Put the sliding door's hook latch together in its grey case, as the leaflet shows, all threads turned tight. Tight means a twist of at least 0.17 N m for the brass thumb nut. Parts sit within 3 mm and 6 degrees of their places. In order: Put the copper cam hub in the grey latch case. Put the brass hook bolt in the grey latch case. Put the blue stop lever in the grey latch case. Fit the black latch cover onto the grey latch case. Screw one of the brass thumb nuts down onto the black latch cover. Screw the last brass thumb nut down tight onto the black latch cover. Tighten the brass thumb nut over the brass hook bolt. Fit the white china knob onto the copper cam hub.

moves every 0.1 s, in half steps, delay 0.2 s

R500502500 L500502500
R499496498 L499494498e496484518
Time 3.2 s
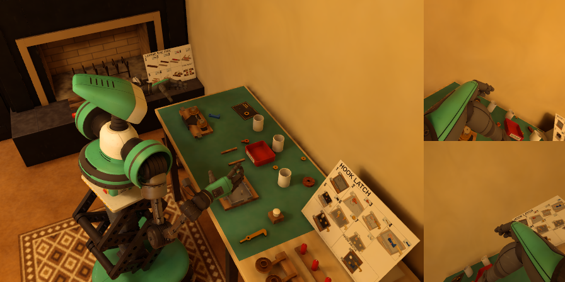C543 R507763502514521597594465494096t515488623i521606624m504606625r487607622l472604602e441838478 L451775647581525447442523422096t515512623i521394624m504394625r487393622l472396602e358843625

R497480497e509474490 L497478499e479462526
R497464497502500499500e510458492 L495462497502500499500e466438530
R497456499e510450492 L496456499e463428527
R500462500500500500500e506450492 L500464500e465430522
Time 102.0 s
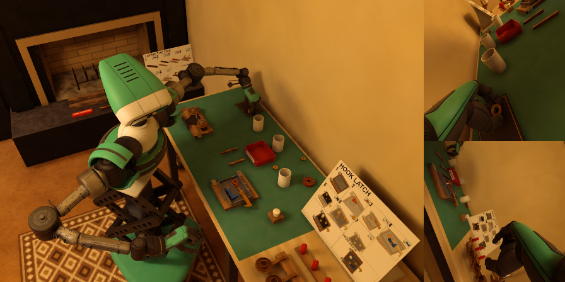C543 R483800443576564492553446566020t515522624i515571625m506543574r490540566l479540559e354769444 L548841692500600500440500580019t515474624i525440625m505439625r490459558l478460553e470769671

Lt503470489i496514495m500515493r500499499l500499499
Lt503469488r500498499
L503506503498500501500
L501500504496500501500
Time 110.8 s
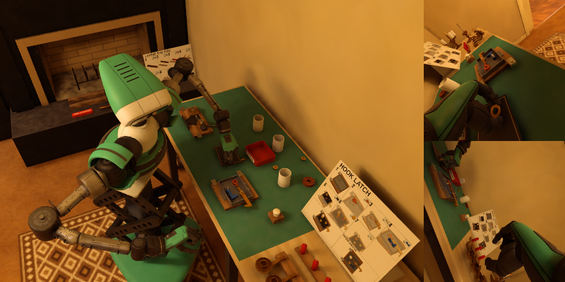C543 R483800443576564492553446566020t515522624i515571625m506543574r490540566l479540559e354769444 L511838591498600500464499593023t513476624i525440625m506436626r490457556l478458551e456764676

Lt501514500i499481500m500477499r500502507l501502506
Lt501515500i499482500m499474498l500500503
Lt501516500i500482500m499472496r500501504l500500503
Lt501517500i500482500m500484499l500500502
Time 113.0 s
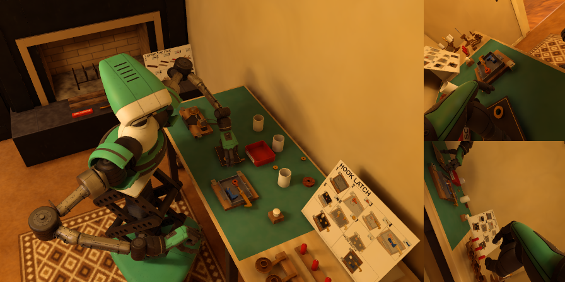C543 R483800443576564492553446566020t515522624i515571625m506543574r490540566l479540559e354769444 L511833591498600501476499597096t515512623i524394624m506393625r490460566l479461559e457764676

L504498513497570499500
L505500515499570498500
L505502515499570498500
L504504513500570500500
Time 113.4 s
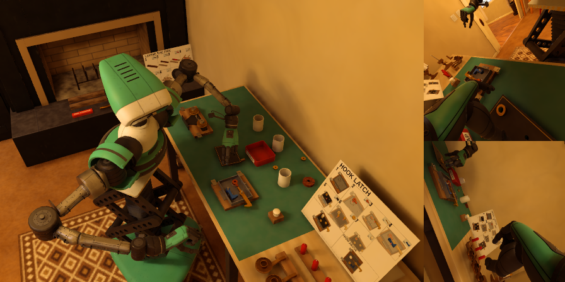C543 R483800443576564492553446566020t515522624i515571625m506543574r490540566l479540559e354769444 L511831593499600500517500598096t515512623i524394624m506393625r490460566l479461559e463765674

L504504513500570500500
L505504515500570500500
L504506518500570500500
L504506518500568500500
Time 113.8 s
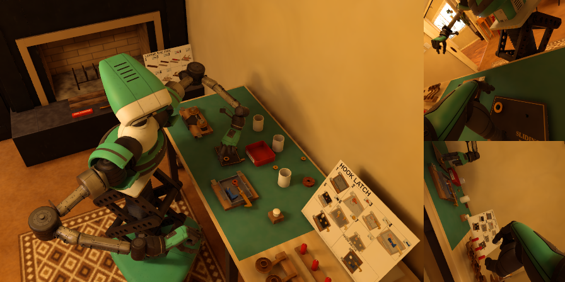C543 R483800443576564492553446566020t515522624i515571625m506543574r490540566l479540559e354769444 L512831596499600500566500575096t515512623i524394624m506393625r490460566l479461559e476767668

L505506515499562498500e536500475
L505504515500552500500e527498480
L504504511500536500500e517494488
hold
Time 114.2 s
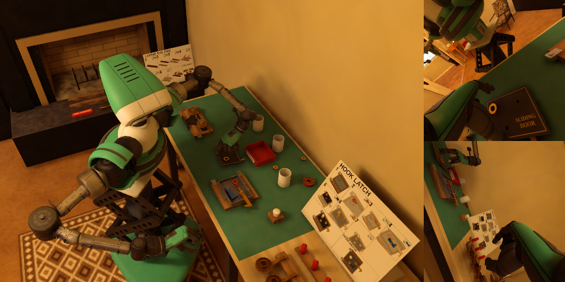C543 R483800443576564492553446566020t515522624i515571625m506543574r490540566l479540559e354769444 L513832599500600500593500538096t515512623i524394624m506393625r490460566l479461559e483768663

L501502502
hold
L500502500
Lt500502499i498493497m498490498
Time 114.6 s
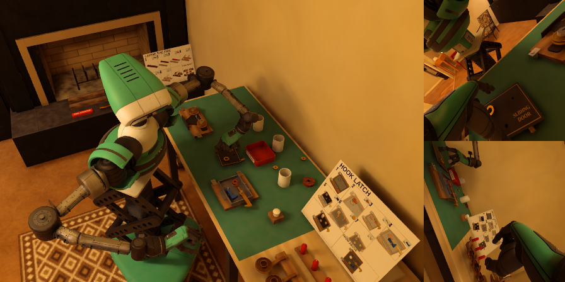C543 R483800443576564492553446566020t515522624i515571625m506543574r490540566l479540559e354769444 L514832601500600500596500527096t515512623i524394624m506393625r490460566l479461559e484768662

Lt500505499m498489498
Li499493497m498490498
Li500493497m500495499
Lm500497499
Li500496498
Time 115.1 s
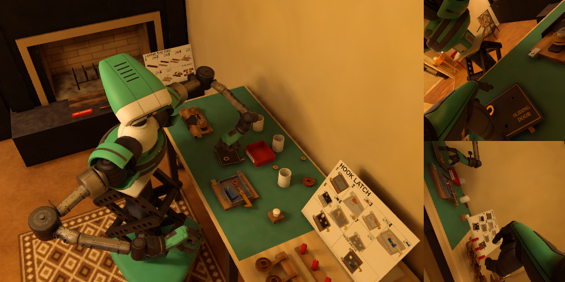C543 R483800443576564492553446566020t515522624i515571625m506543574r490540566l479540559e354769444 L514832601500600500596500527096t515517621i522388621m504382624r490460566l479461559e484768662

hold
hold
hold
hold
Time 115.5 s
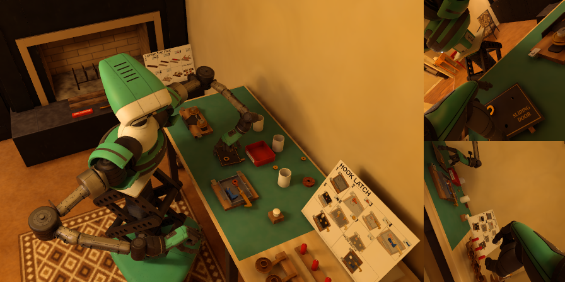C543 R483800443576564492553446566020t515522624i515571625m506543574r490540566l479540559e354769444 L514832601500600500596500527096t515517621i522383619m504380623r490460566l479461559e484768662

L501512502500502500500
L501522502
L501528502500502500500
L501528502
L501528502
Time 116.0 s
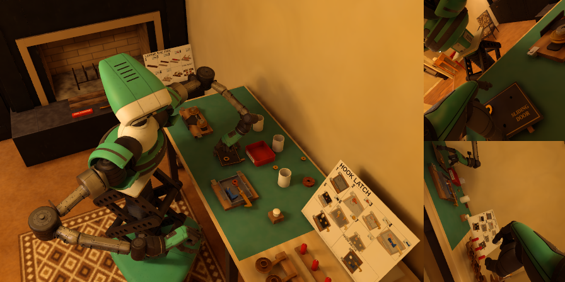C543 R483800443576564492553446566020t515522624i515571625m506543574r490540566l479540559e354769444 L514835601500600500596500526096t515517621i522383619m504380623r490460566l479461559e485769662

L501528502
L500522500
L500518500
L500512500
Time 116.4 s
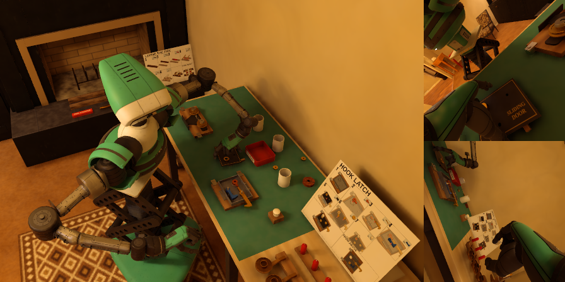C543 R483800443576564492553446566020t515522624i515571625m506543574r490540566l479540559e354769444 L514840601499600500597501526096t515517621i522383619m504380623r490460566l479461559e485770661

L500510500
hold
hold
hold
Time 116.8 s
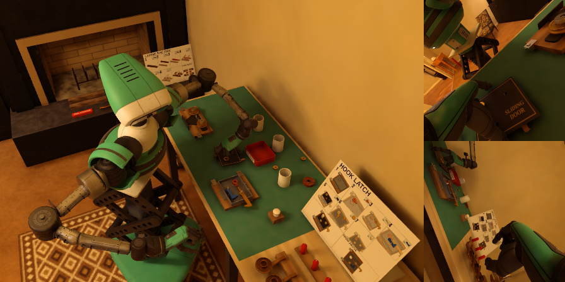C543 R483800443576564492553446566020t515522624i515571625m506543574r490540566l479540559e354769444 L514841601500600500597500526096t515517621i522383619m504380623r490460566l479461559e486770661

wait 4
L503500501
hold
hold
hold
Lt501491503i499509504m500510503
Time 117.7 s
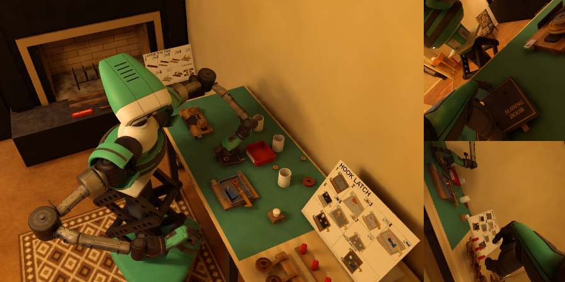C543 R483800443576564492553446566020t515522624i515571625m506543574r490540566l479540559e354769444 L514841601500600500597500526096t515517621i522383619m504380623r490460566l479461559e486770661

Lt502491503i500509504
Lt502491503i500509504m499510503
Lt501498500i500510503m499510502
Lt500503499i500510503m500510502
Lm500510502
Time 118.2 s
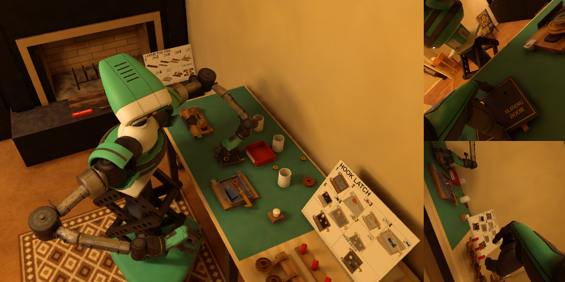C543 R483800443576564492553446566020t515522624i515571625m506543574r490540566l479540559e354769444 L514841601500600500597500526096t516510624i522391623m504390626r490460566l479461559e486770661

Lt499498501i500505502m500510501
Lt499495502i500502501m500510501
Lt500495502i500499500m500510501
Lt500496501i500498499m500510500
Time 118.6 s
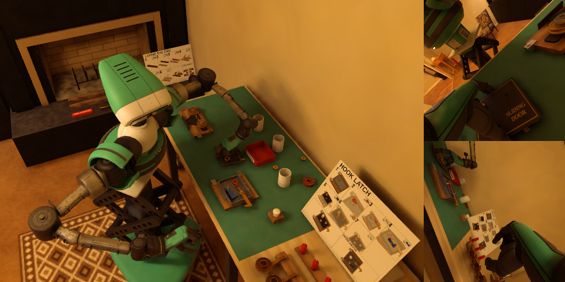C543 R483800443576564492553446566020t515522624i515571625m506543574r490540566l479540559e354769444 L514841601500600500597500526096t516516622i522396625m503398627r490460566l479461559e486770661

hold
hold
Lt498495502i502508501m503493498
L500502500499500503500i502509501
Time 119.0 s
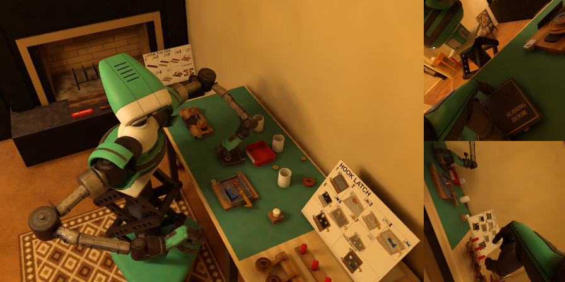C543 R483800443576564492553446566020t515522624i515571625m506543574r490540566l479540559e354769444 L514841601500600500597500526096t517517621i522395624m503400627r490460566l479461559e486771661

Li501508501
Lt500481505i500504502m501503500r500500499
L500502500501502502500t501472506i499508503m500509501r500500497l500500497
Lt502465506i499513503m500513501
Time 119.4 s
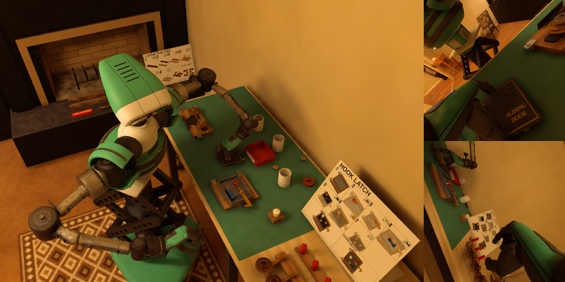C543 R483800443576564492553446566020t515522624i515571625m506543574r490540566l479540559e354769444 L514841601499600500597501526096t515517621i524399624m506394625r490460566l479461559e486771661

Lt502469505i498517503r500500497l501500497
Lt502470504i498518503m500512501r500500497l501499498
Ll501499498
Lt502470504r500500497l500500498
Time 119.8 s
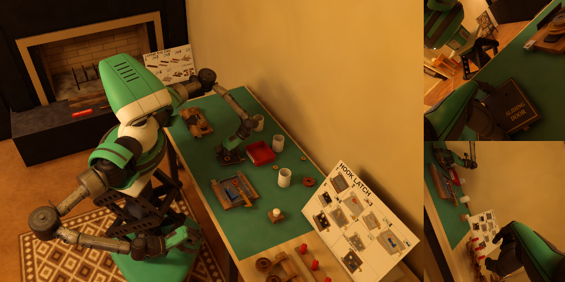C543 R483800443576564492553446566020t515522624i515571625m506543574r490540566l479540559e354769444 L514841601499600500597501525096t516512623i524397625m506396626r491460563l479461556e486771661

L500502500r500500497l500500498
L500500500
L500498500t502471504m500512501r499499497l500499498
L500494500
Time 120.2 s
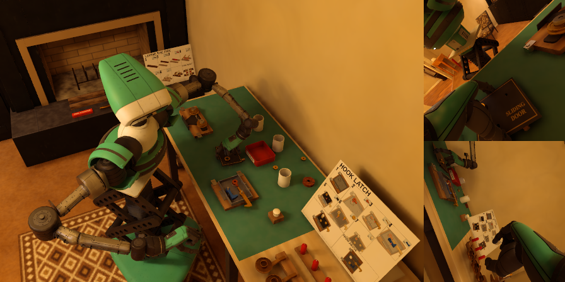C543 R483800443576564492553446566020t515522624i515571625m506543574r490540566l479540559e354769444 L514841601499600500597501525096t516512623i523397625m506396626r491460559l479460553e486771661

L500492500
L500492500i499518503r500499499l500499499
L501498502t499473503i500514502
L501502502t499482499i501506500m500505499r500499499
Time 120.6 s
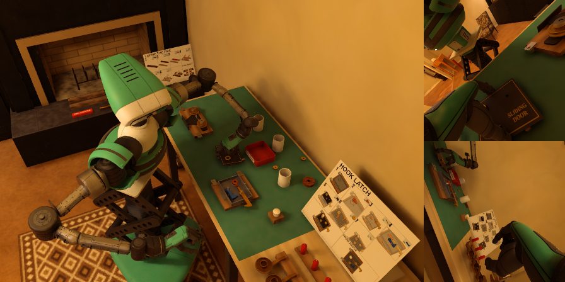C543 R483800443576564492553446566020t515522624i515571625m506543574r490540566l479540559e354769444 L514838601500600500597500525074t517496626i522409627m506405627r490459557l478459552e486770661

Lt499487498i501503499m500504499r500499499
Lt499490498i500504499m500504499r500498499
Lt500479493i500520496m500520497
hold
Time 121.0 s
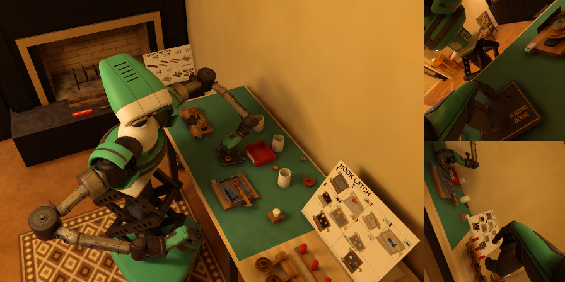C543 R483800443576564492553446566020t515522624i515571625m506543574r490540566l479540559e354769444 L514838601499600500597501525050t516478625i523416627m506411626r490458556l478458551e486770661

Lt501483494i500516497m500516497
Lt501490497i499509498m500510498
Lt498511505i501498502m500500502r500503510l501503508
Lt498512506i501498503m500500503
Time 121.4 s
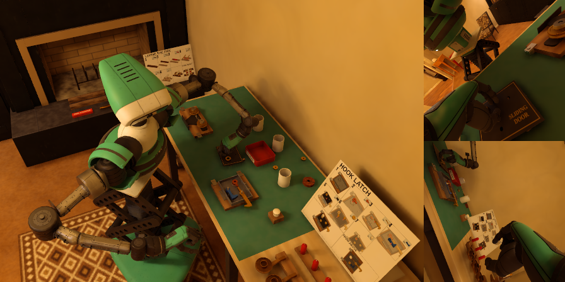C543 R483800443576564492553446566020t515522624i515571625m506543574r490540566l479540559e354769444 L514838601498600500597502525011t517459619i523435623m506430623r490457556l478458551e486770661

Lt498509504i501498502m500500502
Lt500499501i500503500m500503501
Lt500496500i500506500m500505500
Lt500496500m500504500
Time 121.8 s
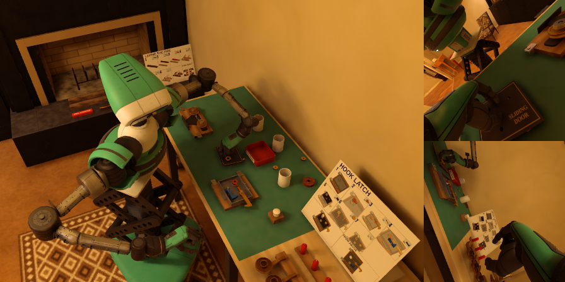C543 R483800443576564492553446566020t515522624i515571625m506543574r490540566l479540559e354769444 L514838601498600500597502525019t515468624i524435625m506432625r490460565l479461559e486770661

Lt500496500i500505500m500505500
Lt500496500i500506500m500505500
Li500506500m500505500
Lt500496500i500506500m500505500
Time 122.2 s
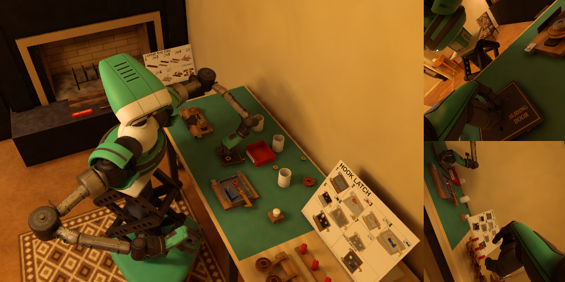C543 R483800443576564492553446566020t515522624i515571625m506543574r490540566l479540559e354769444 L514838601498600500597502525008t515463624i524442626m506438625r490460566l479461559e486770661

Lt500496500i500506500m500505500
L502500499t500496500m500505500
L504494501500498500500t500497500m500505500
L507490502m500505500
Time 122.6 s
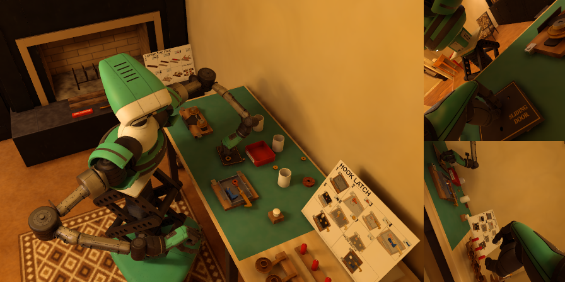C543 R483800443576564492553446566020t515522624i515571625m506543574r490540566l479540559e354769444 L514838601498600500597502525000t515459624i524448626m506444625r490460566l479461559e486770661

L509488503t501493497i499504498m500502498
L507490502t501485494i498508496m500505496r500500497l500499498
L504494501499500498500t502481493i497509496m500506496l501500497
Lt501492497i498505498m500503499r500500497l501500497
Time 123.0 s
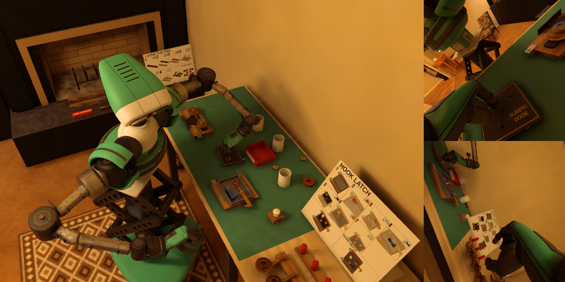C543 R483800443576564492553446566020t515522624i515571625m506543574r490540566l479540559e354769444 L516835602498600500596502526000t515456624i524450625m506448624r490460565l479461559e486770661

Lt501498500i499502500m500500501r500500497l501500497
Li499503499r500500497
Lt500506500i499495501m499495500
Lt501507500l500500499
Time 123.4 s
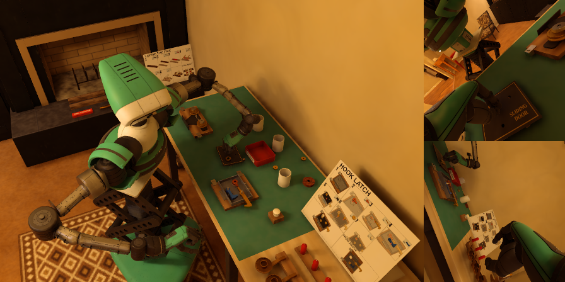C543 R483800443576564492553446566020t515522624i515571625m506543574r490540566l479540559e354769444 L516835602499600500596501526000t515456624i524449626m506447625r490460561l479461555e485769661

Lt499515502m499495500
Lt497523503i499490502m499490503
Lt496523502i499490502m499490503
Lt496523500i499490502m499490503
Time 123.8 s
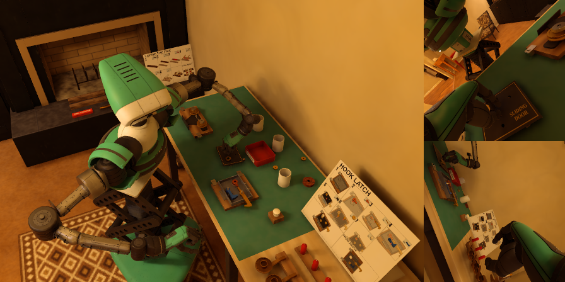C543 R483800443576564492553446566020t515522624i515571625m506543574r490540566l479540559e354769444 L516835602499600500596501526014t514470626i523442627m505441625r490460560l479461554e486769661

Lt496522498i498490501m500490502
Lt497521497i498490500m500490502
Lt497516497i499492500m500490502
Lt498512497i500490500m500490501
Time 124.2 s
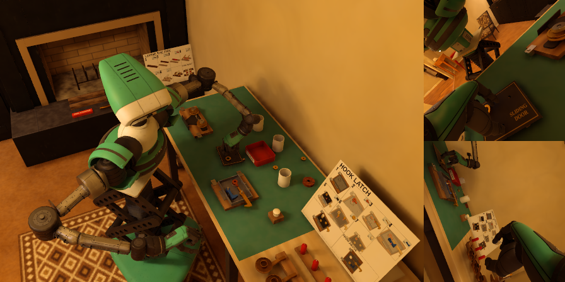C543 R483800443576564492553446566020t515522624i515571625m506543574r490540566l479540559e354769444 L516835602499600500596501526055t509498625i521429629m505427629r490460560l479461554e486769661

Lt499509498i500490500m500490501
Lt499508498i500490500m500490501
Lt499507498i500490499m500490500
Li500492499m500489500
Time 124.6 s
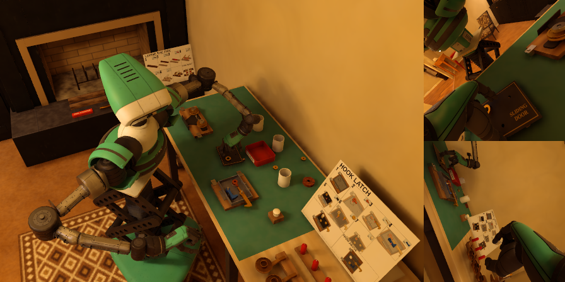C543 R483800443576564492553446566020t515522624i515571625m506543574r490540566l479540559e354769444 L516835602499600500596501526079t507511622i521418629m504416630r490460560l479461554e486769661

Lt510504499m500496498
Lm500490499
Lt510502500i501495499m500490499
Lt506500501i501495499m500490499
